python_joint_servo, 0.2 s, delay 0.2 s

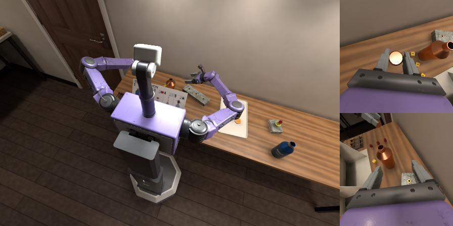R joints 80 42 87 78 122 50 -79, 624 -79 204, 20 80 -56, 97 -25 0, 80. L joints 112 57 45 100 79 22 11, 625 256 177, 60 -34 -72, -50 -87 -1, 38. Torso joints 834. Base. Camera -336 -223 1204, 51 15 -85, 33 -94 3
right.servo_j([1.398, 0.734, 1.518, 1.363, 2.135, 0.865, -1.381])
right.gripper.move(0.080)
left.servo_j([1.961, 0.998, 0.784, 1.742, 1.384, 0.392, 0.192])
left.gripper.move(0.038)
torso.move(0.834)
base.move(0.000, 0.000, 0.000)

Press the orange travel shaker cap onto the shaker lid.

right.servo_j([1.399, 0.735, 1.518, 1.364, 2.134, 0.864, -1.380])
left.servo_j([1.903, 0.926, 0.941, 1.772, 1.741, 0.488, -0.347])
left.gripper.move(0.028)
